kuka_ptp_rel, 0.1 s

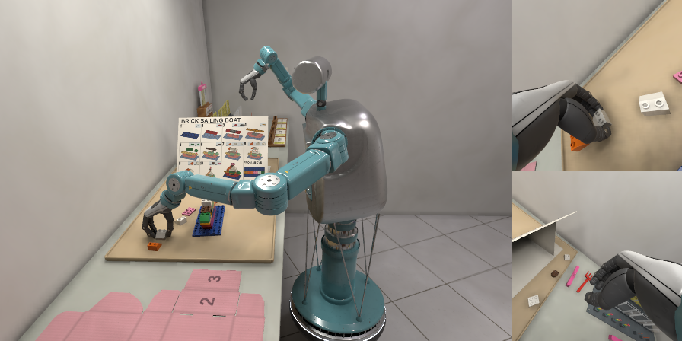R joints 131 70 -66 114 91 -110 49, 426 -349 324, -1 0 -100, 99 -14 -1, 16, tips 15 31 124, 21 63 125, 4 62 125. L joints 88 55 -75 76 69 -57 21, 662 383 23, 0 0 -100, -100 5 0, 30, tips 15 -22 124, 22 -67 125, 4 -67 126. Torso joints 217. Base. Camera 241 1240 617, 10 -91 -40, -100 -9 -5

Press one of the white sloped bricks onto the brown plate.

L: PTP_REL {A1 0.25, A2 -0.03, A3 0.10, A4 -0.01, A5 0.10, A6 -0.32, A7 -0.09}
L: GRIP(13.1)
L: SET_thumb({thumb_x 0.9, thumb_y -5.9, thumb_z -1.0})
L: SET_index({index_x 0.0, index_y 2.9, index_z 0.1})
L: SET_middle({middle_x 0.0, middle_y 2.0, middle_z -0.1})
